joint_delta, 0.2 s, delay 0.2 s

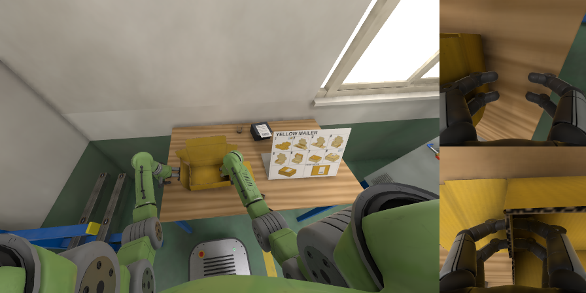R joints -12 -14 44 60 25 -92 -50, 511 -113 6, 23 1 -97, -1 100 0, 0, tips 18 -8 130, 18 6 130, -18 7 129, -18 -7 129. L joints 13 -5 39 60 59 -115 -61, 503 203 34, 6 -35 -93, -2 94 -35, 45, tips 18 30 131, 18 -30 131, -18 -30 130, -18 30 131. Torso joints 808. Base. Head -7 53. Camera 107 -8 827, 60 -8 -80, -12 -99 0

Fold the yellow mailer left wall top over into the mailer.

R499497498503496507498500t500513492i499480486m499476480r499524480 L429461557525524474598501t500500500i500500500m500500500r500500500 B500500500
